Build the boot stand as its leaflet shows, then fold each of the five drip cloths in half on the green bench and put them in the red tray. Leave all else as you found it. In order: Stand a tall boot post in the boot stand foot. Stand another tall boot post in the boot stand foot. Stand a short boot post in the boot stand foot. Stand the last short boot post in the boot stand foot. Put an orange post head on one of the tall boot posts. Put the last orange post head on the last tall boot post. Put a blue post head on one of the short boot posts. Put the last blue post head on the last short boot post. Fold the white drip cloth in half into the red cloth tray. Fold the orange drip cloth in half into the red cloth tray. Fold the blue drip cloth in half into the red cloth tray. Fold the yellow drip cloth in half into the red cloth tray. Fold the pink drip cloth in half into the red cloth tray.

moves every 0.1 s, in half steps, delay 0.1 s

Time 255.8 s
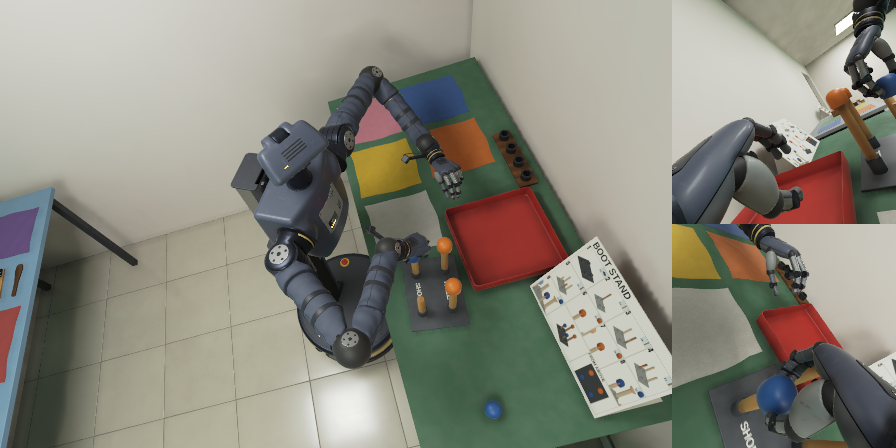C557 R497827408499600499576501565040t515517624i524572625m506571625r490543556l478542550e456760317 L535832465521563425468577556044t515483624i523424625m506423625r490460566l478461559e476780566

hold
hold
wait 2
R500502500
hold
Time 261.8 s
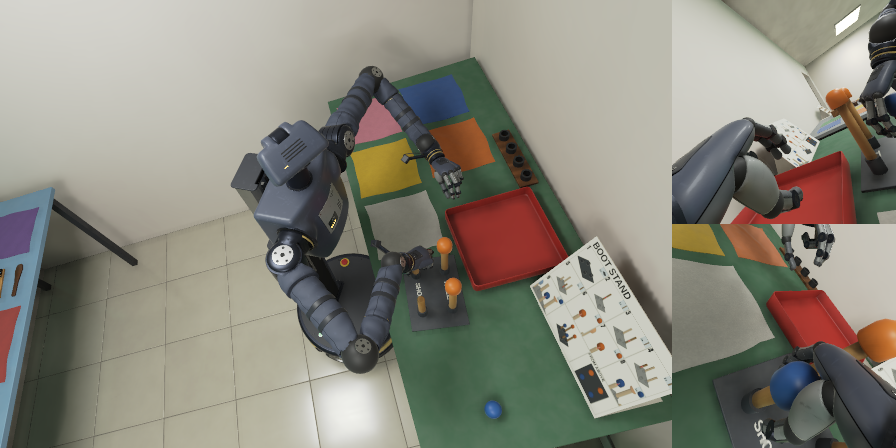C557 R499848407500600499576501565062t515508624i524585625m507585625r490540566l479539560e458776317 L535832465521563425468577556044t515483624i523424625m506423625r490460566l478461559e476780566

R500512500
R500512500
R500512500
R500514500
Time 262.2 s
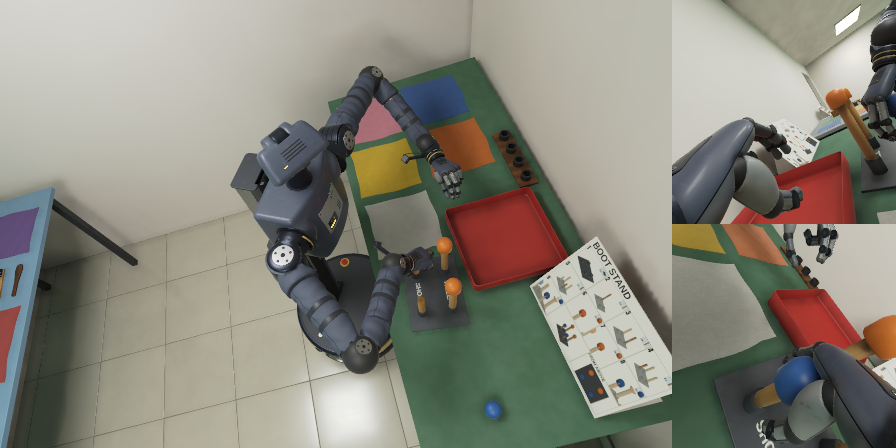C557 R499850407500600499576501565062t515508624i524585625m507585625r490540566l479539560e458778318 L534832465521563425468577556044t515483624i523424625m506423625r490460566l478461559e476780566

R499518497
R499522497499500502500t499500500
R499528497
R503500499500500500500
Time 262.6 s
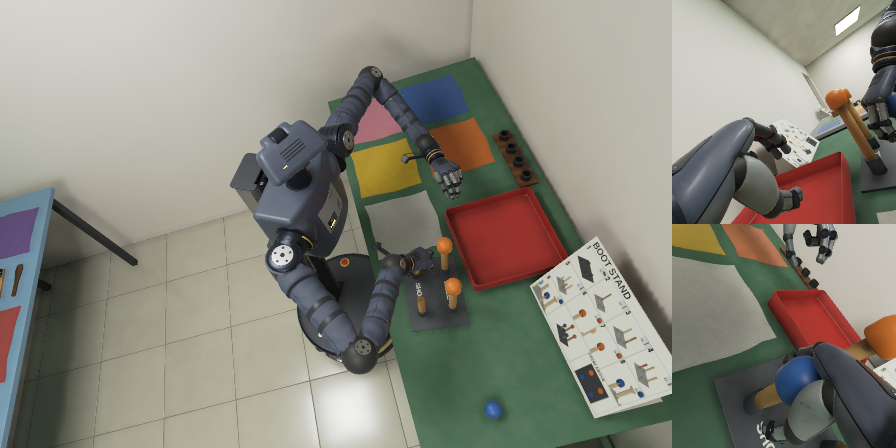C557 R499850408500600500576500565062t515508624i524585625m507585625r490540566l479539560e458779317 L534832465521563425468577556044t515483624i523424625m506423625r490460566l478461559e476780566

R501500498497500501500t500501500
hold
R498504499
Rt500501500
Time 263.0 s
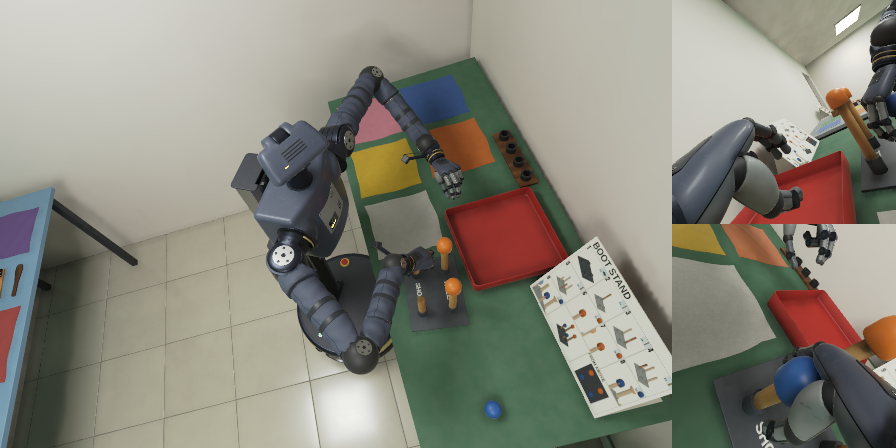C557 R499850408500600500576500565062t515508624i524585625m507585625r490540566l479539560e458778318 L535832465521563425468577556044t515483624i523424625m506423625r490460566l478461559e476780566

hold
Rt500501500
R499502497
R496496499
